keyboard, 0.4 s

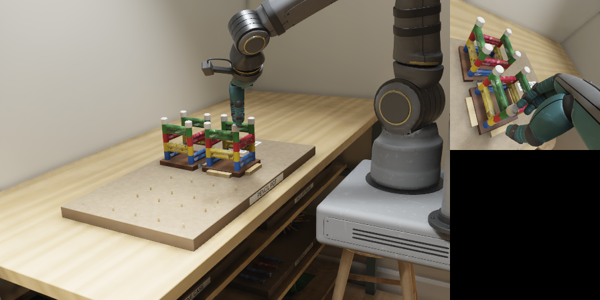R 15 273 1052, -3 100 0, -5 0 100, 26, tips 13 20 104, 18 59 105, 3 59 105. Base. Camera 1230, -1 31 95, 100 5 0

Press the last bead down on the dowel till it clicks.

> d1 f11 s2
